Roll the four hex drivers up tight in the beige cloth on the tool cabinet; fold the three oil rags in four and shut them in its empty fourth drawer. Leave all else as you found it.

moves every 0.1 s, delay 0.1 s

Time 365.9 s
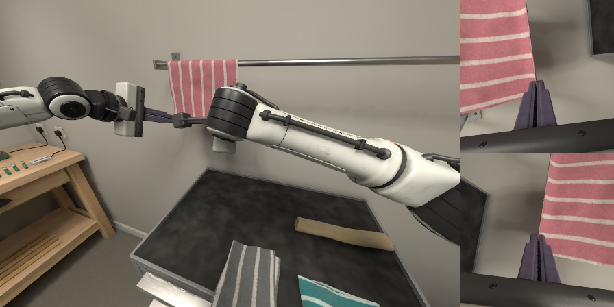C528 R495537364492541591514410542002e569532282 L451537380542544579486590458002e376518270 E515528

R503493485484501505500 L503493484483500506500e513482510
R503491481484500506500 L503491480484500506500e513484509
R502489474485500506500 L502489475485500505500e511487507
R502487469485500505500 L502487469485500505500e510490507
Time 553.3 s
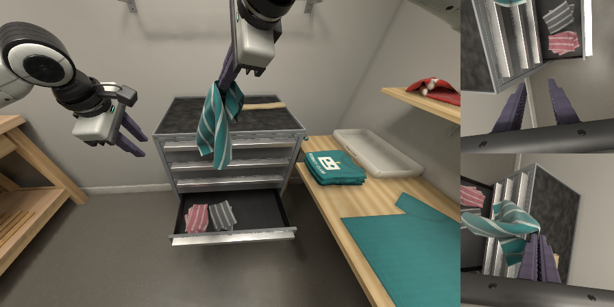C540 R495528349468571563494433574003e586505291 L435570339500591542507542409039e379536267 E497540

R500479500e500480500 L500479500e500480500
R500481500e500481500 L500481500e500480499
R500485500e501483501 L500485500e499482499
R500490500e501486501 L500491500e499487499
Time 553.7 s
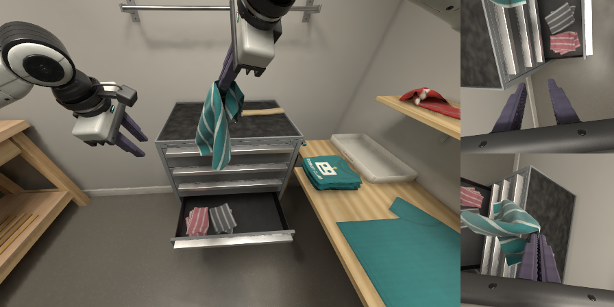C540 R495529349468571563494433574003e586505291 L435571339500591542507542409039e379535267 E497540

L500496500
R500500500
hold
hold
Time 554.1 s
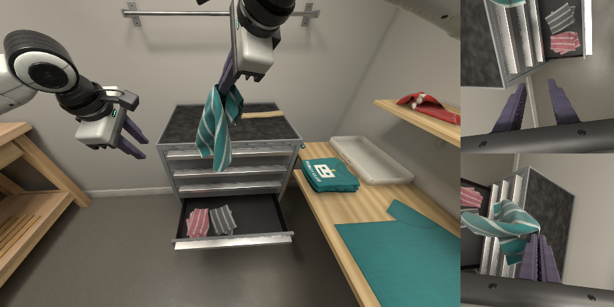C540 R495530349468571563494433574003e587505291 L435572339500591542507542409039e379536266 E497540

hold
B501500500
B506500500
B517500500
B530500501
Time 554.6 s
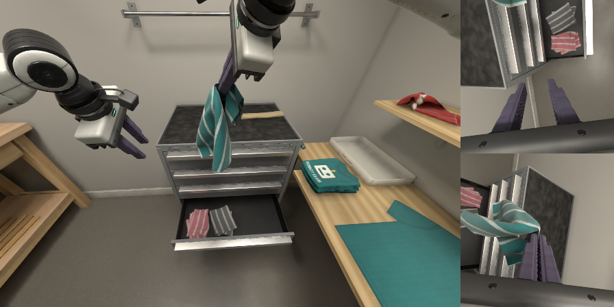C540 R495530349468571563494432573003e587505291 L435572339500591542507542410039e379536266 E497540

B542500502
B551500502
B558500502
B562500502
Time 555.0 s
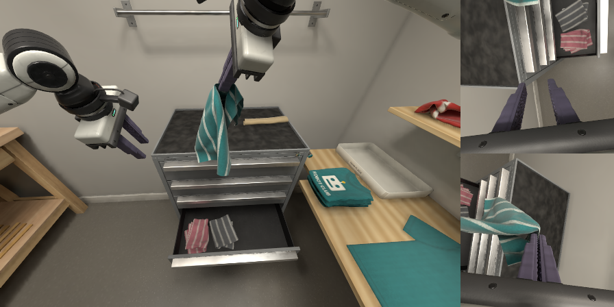C540 R495530349468571563494433574003e587505292 L435572339500591542507542410039e379536267 E497540

B562500502
B560500502
B555500502
B548500502
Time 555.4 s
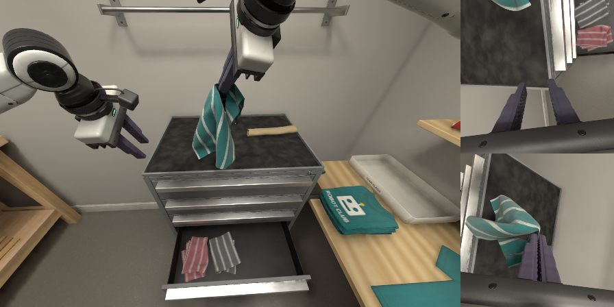C540 R495530349468571563494433574003e587505288 L435572339500591542507542409039e379536263 E497540

B538500502
B527500501
B514500500
hold
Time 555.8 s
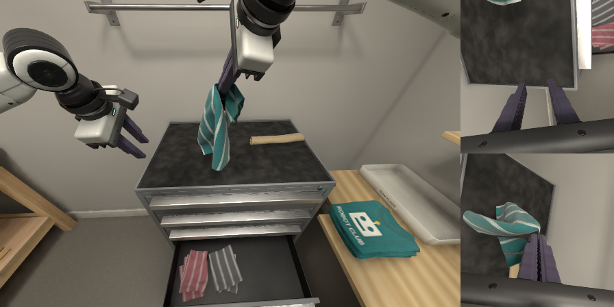C540 R495530349468571562494433574003e587505290 L435572338500591542507541409039e379536265 E497540

hold
hold
hold
hold
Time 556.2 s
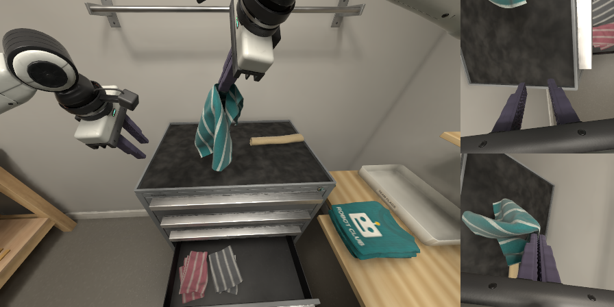C540 R495530349468571563494433574003e587505291 L435572339500591542507542409039e379536267 E497540

hold
hold
hold
hold
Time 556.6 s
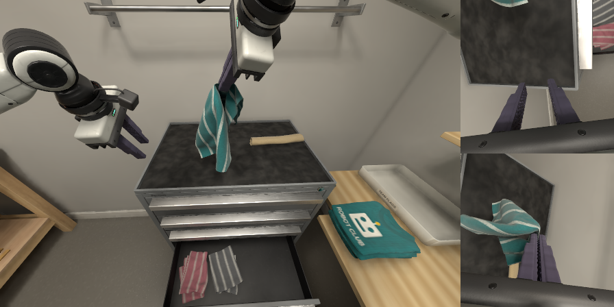C540 R495530349468571563494433574003e587505291 L435572339500591542507542409039e379536267 E497540

hold
hold
hold
hold
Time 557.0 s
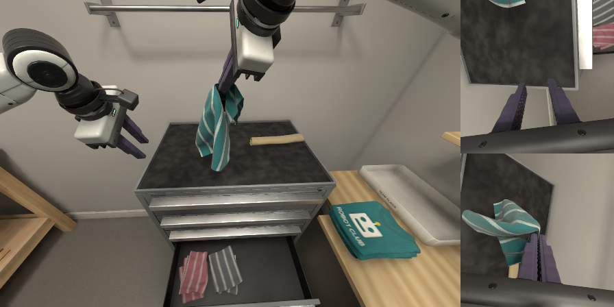C540 R495530349468571563494433574003e587505291 L435572339500591542507542409039e379536267 E497540

hold
hold
hold
hold
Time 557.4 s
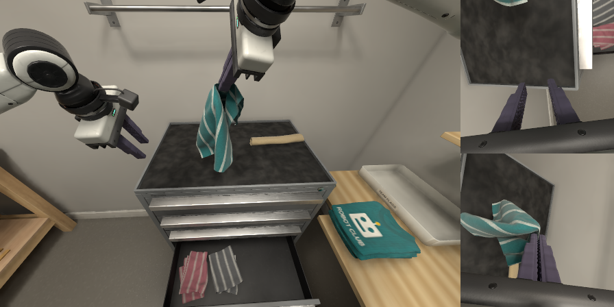C540 R495530349468571563494433574003e587505291 L435572339500591542507542409039e379536267 E497540

hold
hold
hold
hold
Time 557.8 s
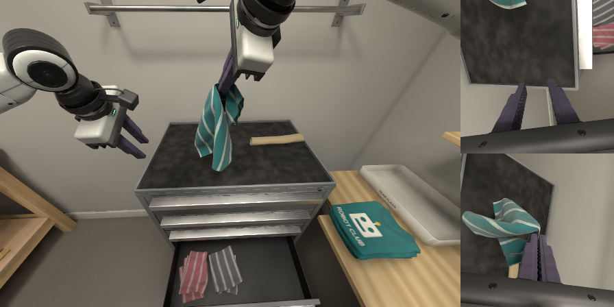C540 R495530349468571563494433574003e587505291 L435572339500591542507542409039e379536267 E497540

hold
hold
hold
hold
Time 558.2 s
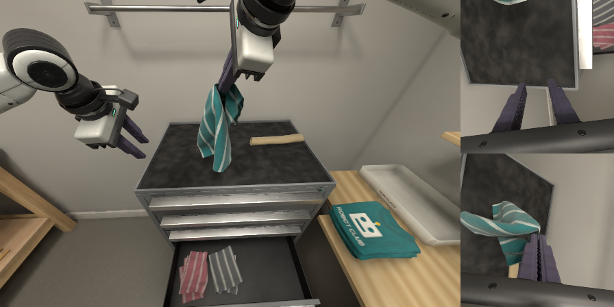C540 R495530349468571563494433574003e587505291 L435572339500591542507542409039e379536267 E497540

hold
hold
hold
hold
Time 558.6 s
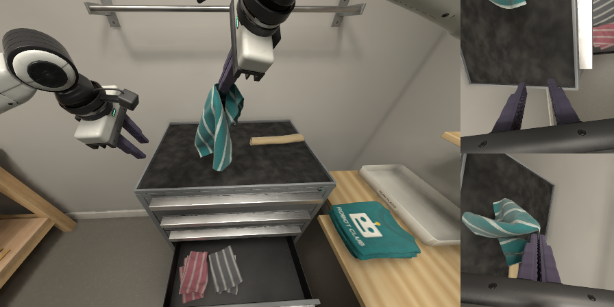C540 R495530349468571563494433574003e587505291 L435572339500591542507542409039e379536267 E497540

hold
hold
hold
hold
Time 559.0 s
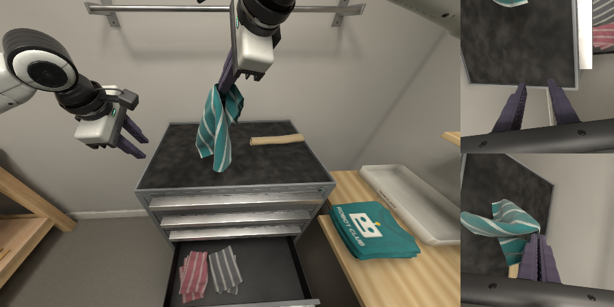C540 R495530349468571563494433574003e587505291 L435572339500591542507542409039e379536267 E497540

hold
hold
hold
hold
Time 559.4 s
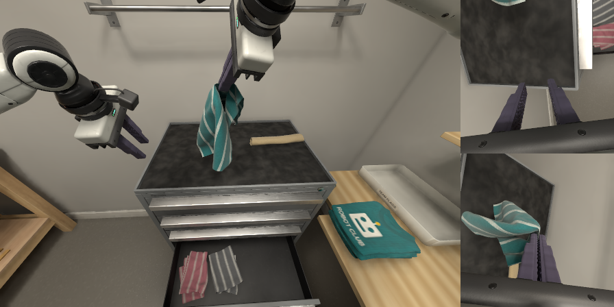C540 R495530349468571563494433574003e587505291 L435572339500591542507542409039e379536267 E497540

hold
hold
hold
hold
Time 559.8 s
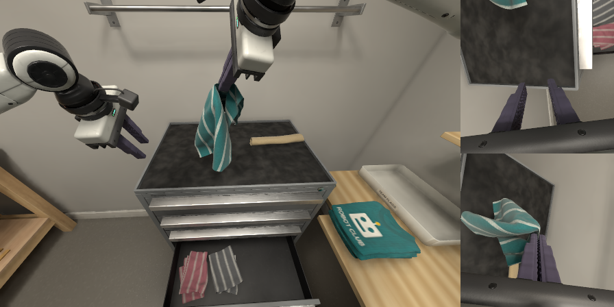C540 R495530349468571563494433574003e587505291 L435572339500591542507542409039e379536267 E497540

hold
hold
R500503500
R500507500
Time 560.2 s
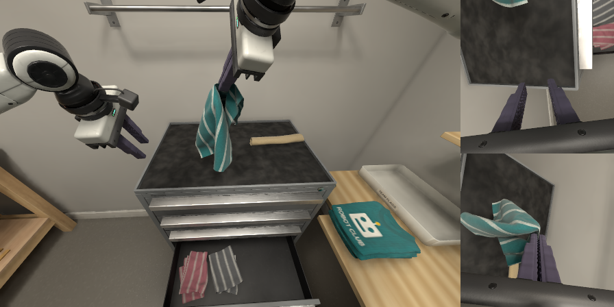C540 R495530349468571563494433574003e587505292 L435572339500591542507542409039e379536267 E497540

R500514502499501499500
R500519503
R499520504499501499500
R499519505499501500500
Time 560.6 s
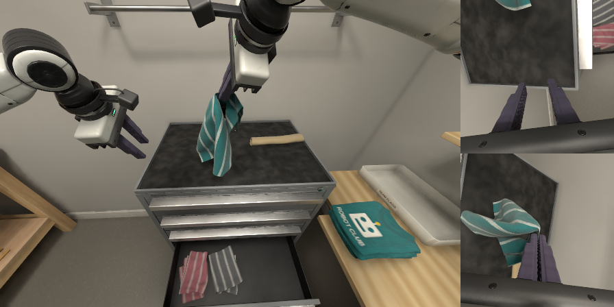C540 R495538350470572562494434575003e587508293 L435572339500591542507542409039e379536267 E497540

R499519505499501500500
R499518506499501499500
R499517507498501499500
R499516508
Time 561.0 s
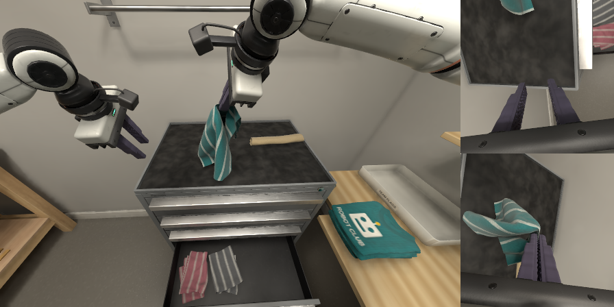C540 R495546353472574561495436576003e585512295 L435572339500591542507542409039e379536267 E497540

R498515509499501499500
R498514511
R498513513e496504503
R498513514499500500500
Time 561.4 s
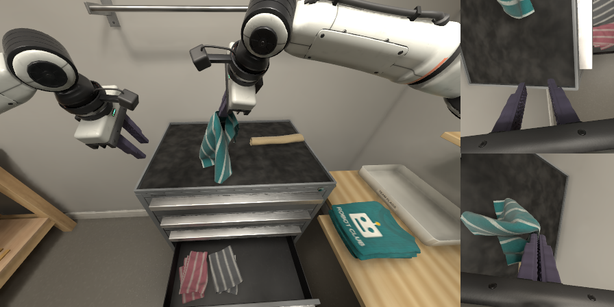C540 R494552357473575560495436577003e583514297 L435572339500591542507542409039e379536267 E497540

R498512515
R497512516
R497512516500501500500
R498513516499501499500
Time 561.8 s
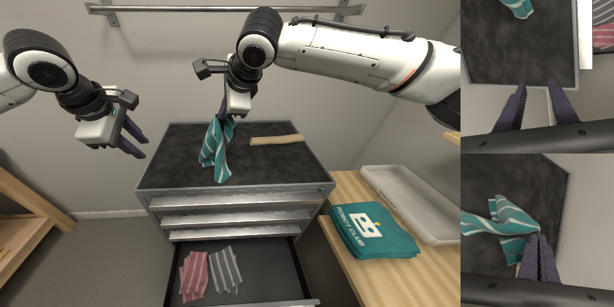C540 R493558364473576559496438578003e580518299 L435572339500591542507542409039e379536267 E497540

R498513515
R498513515
R498512514501500500500
R498513514502500500500
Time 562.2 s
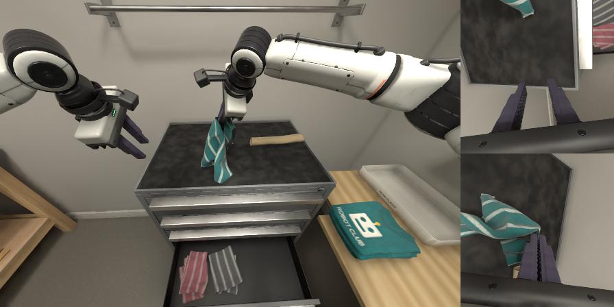C540 R492564371474577559495438578003e577521300 L435572339500591542507542409039e379536267 E497540

R498513514
R498513514
R498514513501501500500
R498514513502501500500
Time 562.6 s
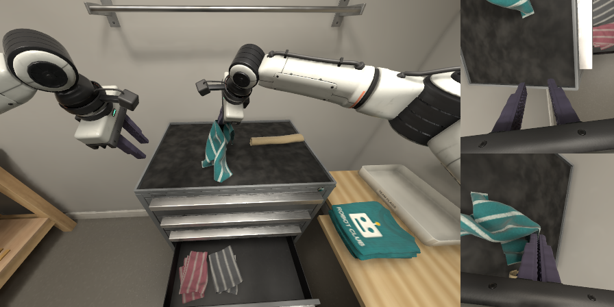C540 R491569376474576560495437578003e575524301 L435572339500591542507542409039e379536267 E497540

R498513514502500500500e494505502
R499513514502500500500
R499513513
R498514513501500500500
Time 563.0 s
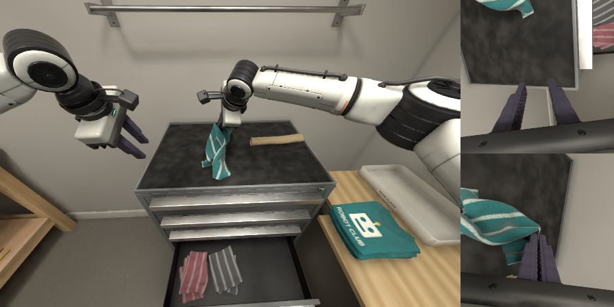C540 R490576383475574562495435576003e571528303 L435572339500591542507542409039e379536267 E497540

R498514513501500500500
R498514514502500500500
R499514514
R499514513502500500500
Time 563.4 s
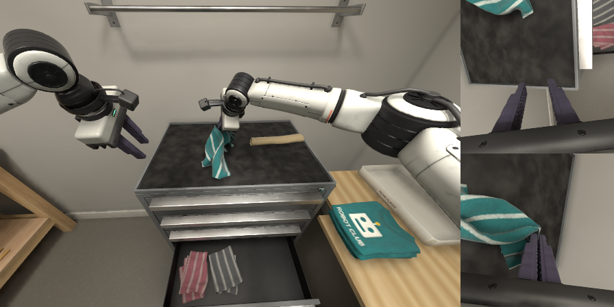C540 R489582389475573563495434575003e568532304 L435572339500591542507542409039e379536267 E497540

R498514513
R498514514502500500500
R499513513
R499514513502501500500
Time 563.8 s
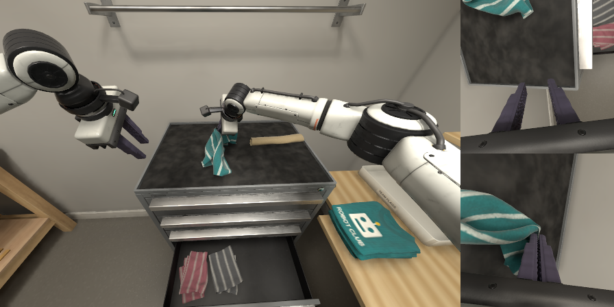C540 R489588395475572565495432573003e564537304 L435572339500591542507542409039e379536267 E497540

R498514513
R498514512502500500500
R499509510
R500506506
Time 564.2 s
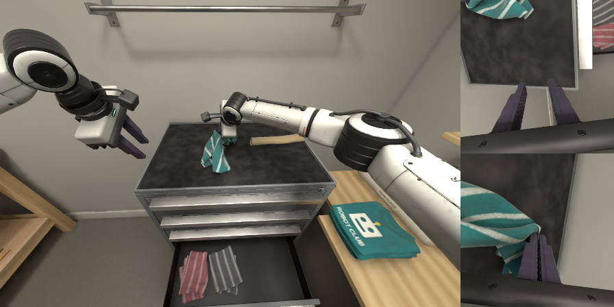C540 R488594400475571566496431572003e560540304 L435572339500591542507542409039e379536267 E497540

hold
hold
R500500500
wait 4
R500500499
hold
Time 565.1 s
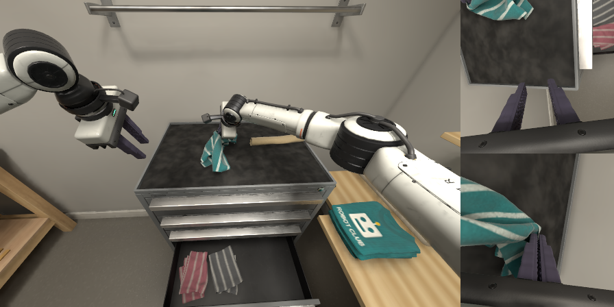C540 R488595401475570567496431572003e559541304 L435572339500591542507542409039e379536267 E497540

hold
hold
R500499500500500500528
hold
hold
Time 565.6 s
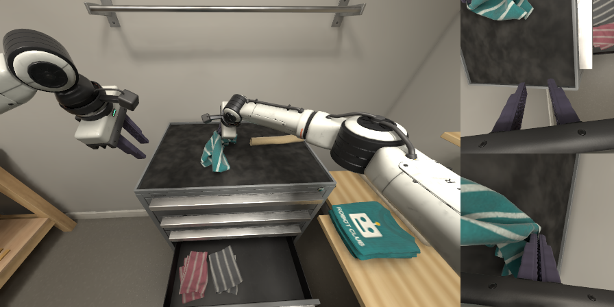C540 R488594401475570567496431572003e559541304 L435572339500591542507542409039e379536267 E497540

hold
hold
hold
hold
R500498500
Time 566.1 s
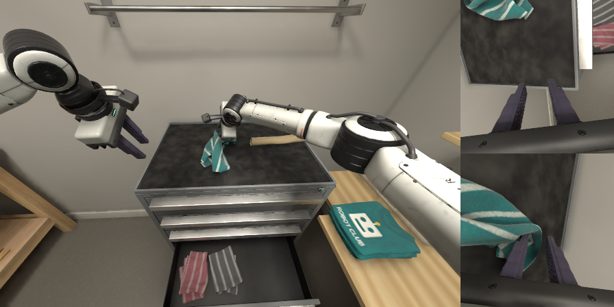C540 R488594401475570567496431572031e559541304 L435572339500591542507542409039e379536267 E497540

R500494500
R501488499499500500503
R502484498498500500505 L501500500
R503483498e504488499 L504500501499500500500
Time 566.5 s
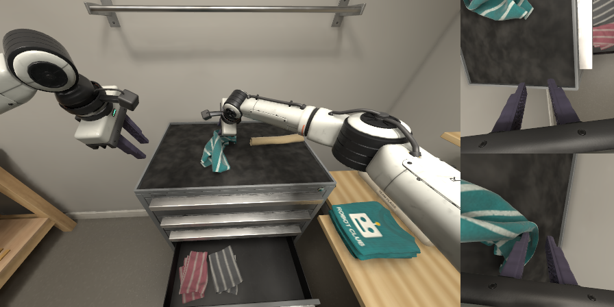C540 R488590400475571566496432573035e559539304 L435572339500591542507542409039e379536267 E497540

R504485497498500500500e503488500 L509501504498499499500
R506486494495500500500 L517503507496498498500
R508488490492500500500 L523505509494498497500
R512489482489500500500 L526507510493498497500
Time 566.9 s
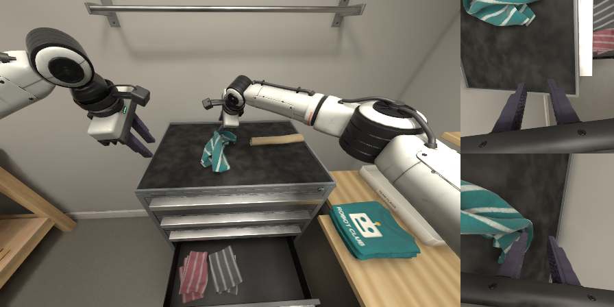C540 R491583397475576561496437577036e561534304 L442573341502593536510536407039e385535273 E497540

R515489473487500499500 L527508509493498497497
R517489467487500499500 L526508508493498497500
R517492463486500499500 L525509507493498497500
R515495463486500499500e516490497 L525510507493498497500
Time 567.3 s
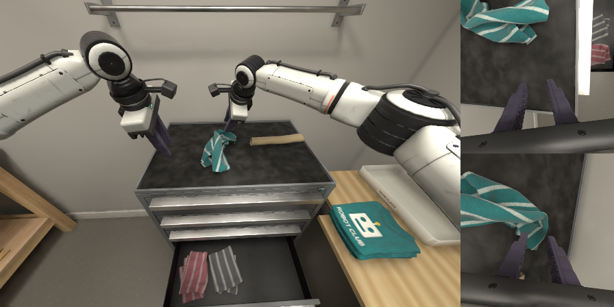C540 R497579386476585547495451587036e567530304 L452576345505596527514526404036e393536280 E497540

R511499465486499499500e512492497 L525510507494497497500
R507504466486500499500 L524511506494497497500
R504508467486500499500 L524513505494497496500
R502514469487500499500 L524515505494497496500
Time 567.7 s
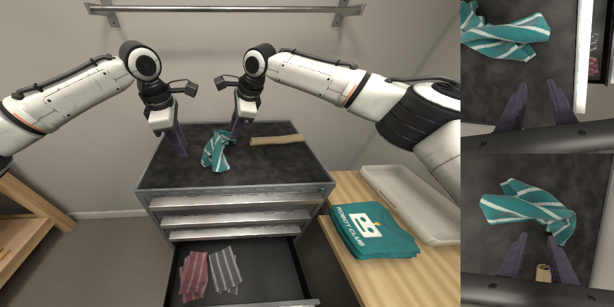C540 R502580369477594526494472596036e573528302 L464582348509598516520514403036e405537288 E497540

R501518469487500499500 L523516505494496496500
R499521468486500499500 L523518504494496497500
R498523470487500499500 L521518503494497497500
R497519478491500500500 L516514502495498498500
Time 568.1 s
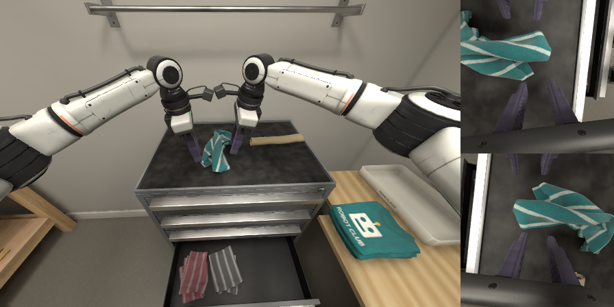C540 R502589355479597508494491599036e574532303 L474590350514599506525503403036e414541292 E497540

R497513486494500500500e498503501 L509509501497499498500
R499505493 L504504500
R499501498
hold
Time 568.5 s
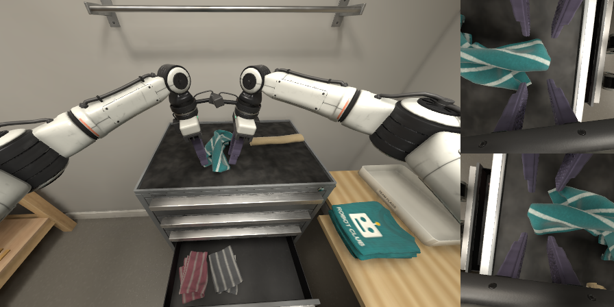C540 R501592351479598503494496600036e574533303 L477592350515599504526500403036e417542293 E497540

hold
hold
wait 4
R498502500499498499500 L499500500
R496505500499496498500 L498500500
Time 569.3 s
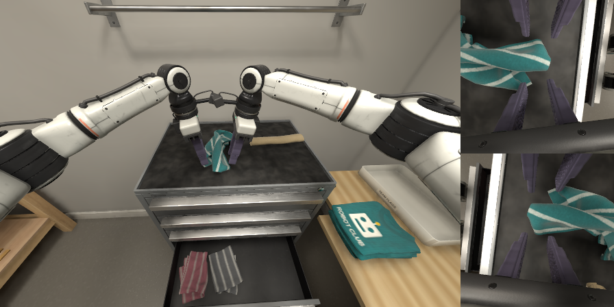C540 R501592352479598502493497600036e572533303 L477592350515599504526500403036e417542293 E497540

R492510500500492496500 L497500500501499499500
R490513500500489495500 L496500499501499498500
R490514499499487494500 L494500499
R493513500499488494500 L494500500500500498500
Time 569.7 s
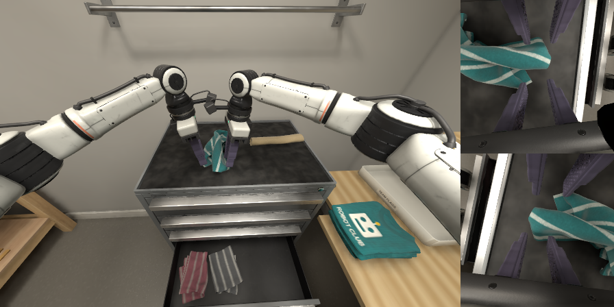C540 R497597351486599498477499597036e563535304 L475592350517598505527500404036e414543292 E497540

R497512500500492496500 L496500500500500498500
R499511500500496498500 L496500500e492498496
R500510500 L497500500501500499500
R500509500 L498499500
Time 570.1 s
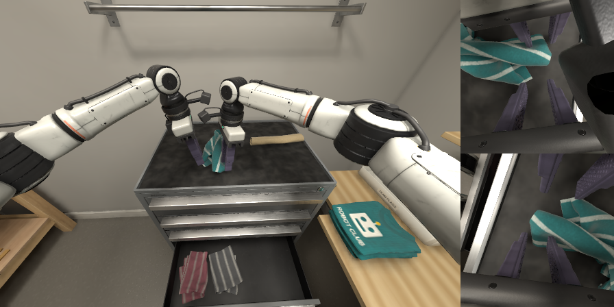C540 R496602351491600497470501595036e559536304 L473591350519598506527501404036e411542291 E497540

R500508500501500499500
R500508500
R500506500
hold
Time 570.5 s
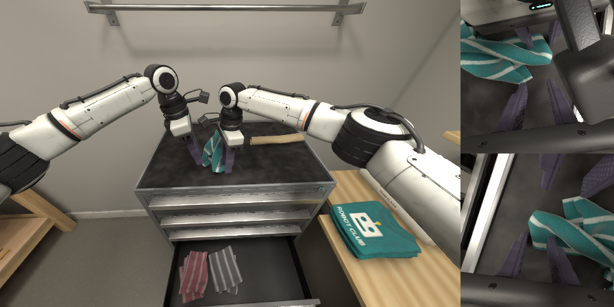C540 R496604351492600498470500595036e559538304 L473591350520598506527501404036e411542291 E497540

R501503500
hold
R500503500499500500496
hold
hold
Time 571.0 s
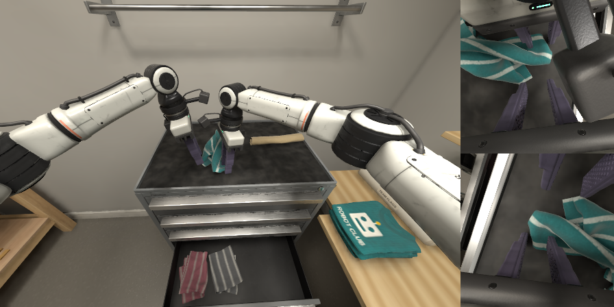C540 R496604352491600497470500595035e559538304 L473591350520598506527501404036e411542291 E497540

R501503500
hold
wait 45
R501503500500501499493
R500503501
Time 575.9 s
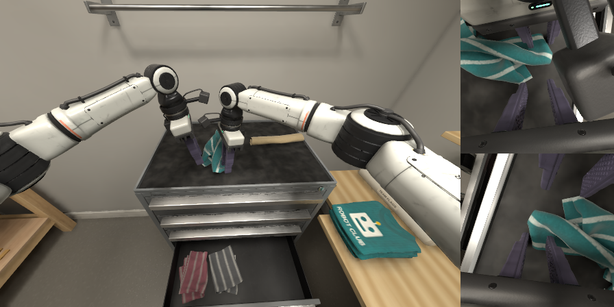C540 R496604352491600498470499595032e559538304 L473591350520598506527501404036e411542291 E497540

R500503502
R500503503499500500500
R500503503499500500493
R500503503
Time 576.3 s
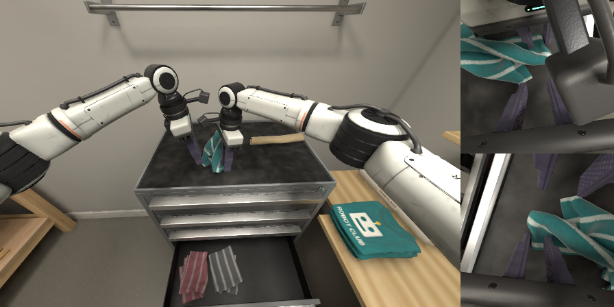C540 R495604353492600498470500595017e557538304 L473591350520598506527501404036e411542291 E497540

R500503502500500500493
R500503503
R500503503499500500497
R499503503
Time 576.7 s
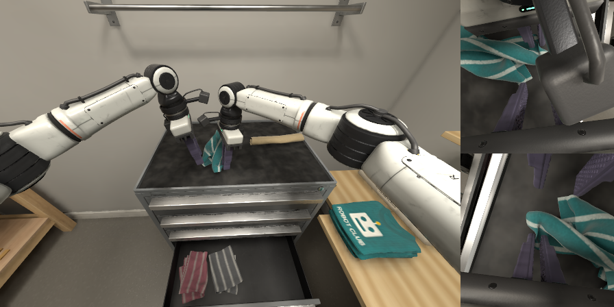C540 R495604354491600498470500595008e556538304 L473591350520598506527501404036e411542291 E497540

R499503502500500500497
R500503502
R500503502500500500497
R500503502
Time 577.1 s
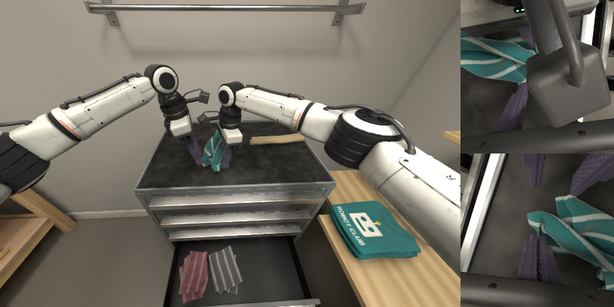C540 R495604355491600498470500595003e555538304 L473591350520598506527501404036e411542291 E497540

hold
R500503500500500499504
hold
hold
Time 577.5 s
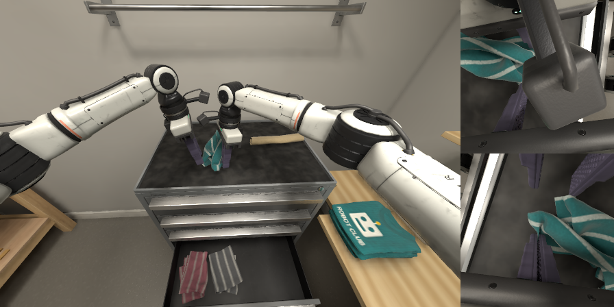C540 R495604355492600498470500595003e554538304 L473591350520598506527501404036e411542291 E497540

hold
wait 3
R502501500500500501500e506498500 L500501501
R503499499502501501500e512496501 L501502501
R506495499505502502500e523496501 L502503500499500501500
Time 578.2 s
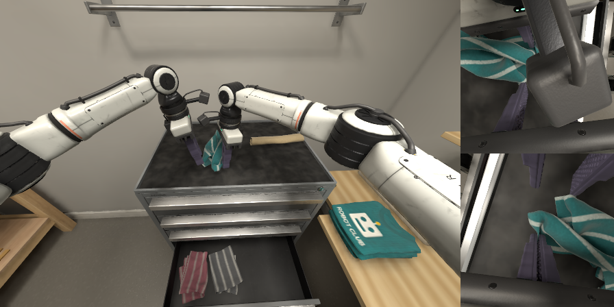C540 R496605354491600499470498596003e557538304 L473592350520598506527501404036e411543291 E497540

R508491498507502503500e532493499 L503504500499500502500
R511489498507503504500 L504504500500500502500
R511491497507503504500 L504503500500500502500
R510493498507503504500 L503503500499500502500
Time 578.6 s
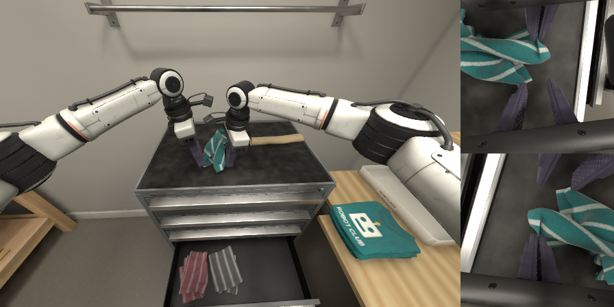C540 R499601354487599509474488596003e567536304 L474594350517598505527500404036e413542292 E497540

R511494498507502503500 L503504501499500502500
R512495498507502503500 L504504501500500502500
R512497498506502502500 L504504500500500502500
R513498498506503502500 L503504500499500502500
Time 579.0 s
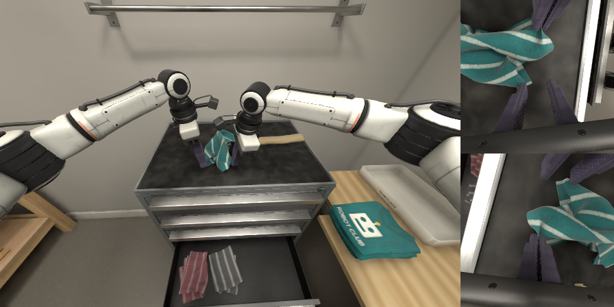C540 R505599353482596522479475594003e582535301 L476595350514599504527500404036e416542293 E497540

R513498499506503502500 L503504500499500502500
R515498499506502502500 L504504500500500502500
R515498499506502502500 L503504500500500502500
R511499499504502501500 L502503500
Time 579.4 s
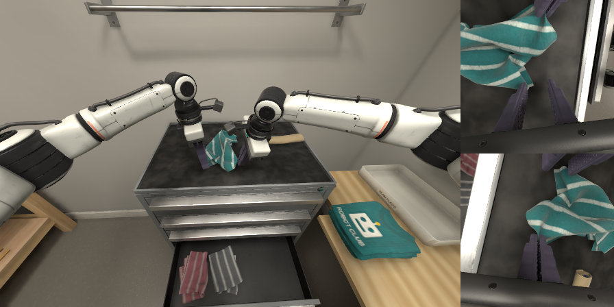C540 R511598352480593532484465592003e592535298 L477597350511599503527500404036e419542294 E497540

R506500500502501500500 L502502500500500501500
hold
hold
R501500500
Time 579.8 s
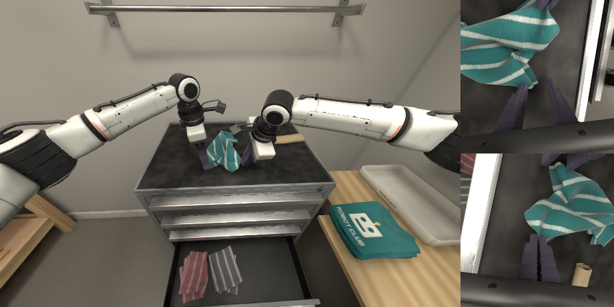C540 R512598352480592533484463592003e593535297 L478598350510599503527501404036e420543294 E497540

R501500500501500500500
R500500500
hold
hold
L502501499500499500500
